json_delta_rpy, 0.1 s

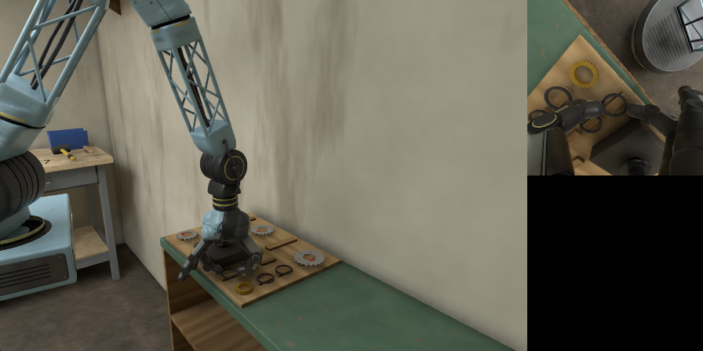R 500 -85 24, 0 0 -100, -80 60 0, 36, tips 0 -31 158, 30 109 169, 0 28 159, -30 104 172. Camera 205 -837 505, 45 85 -28, 88 -47 -2

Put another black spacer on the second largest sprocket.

{"arm": {"position": {"x": 0.3, "y": 0.1, "z": 5.8}, "grip": 0.14, "thumb": {"thumb_x": 0.0, "thumb_y": 1.4, "thumb_z": 0.4}}}
